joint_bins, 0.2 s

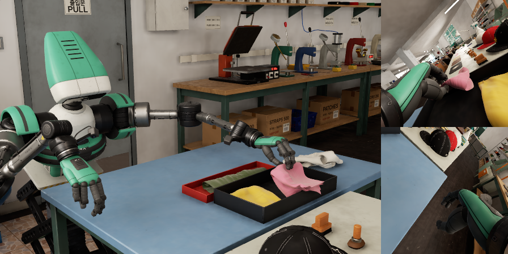R joints 86 35 -33 84 48 -92 17, 693 -239 87, 0 0 -100, 99 12 0, 43, tips 15 18 124, 24 76 125, 6 76 125, -10 41 66, -22 39 60. L joints 113 49 -95 63 35 -23 61, 849 378 95, 64 5 -77, -76 -9 -64, 1, tips 14 -41 122, 23 -57 124, 6 -57 124, -10 -43 56, -22 -41 51. Torso joints 98. Base. Camera 1678 -725 555, -74 63 -23, 65 76 -1

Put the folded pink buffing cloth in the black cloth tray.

128 128 128 128 128 128 128 116 128 128 128 128 128 128 128 128 128 128 128 128 128 128 128 132 131 122 132 144 127 116 0 128 128 128 128 128 128 128 128 128 128 128 128 128 128 128 128 128 128 128
